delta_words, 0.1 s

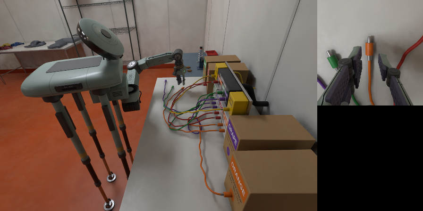R 143 610 1216, 12 98 13, 74 0 -68, 28. Base. Camera 682, -4 56 83, 100 8 0

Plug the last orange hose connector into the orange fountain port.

R left 1 down 26 tipaway 0 B500500500
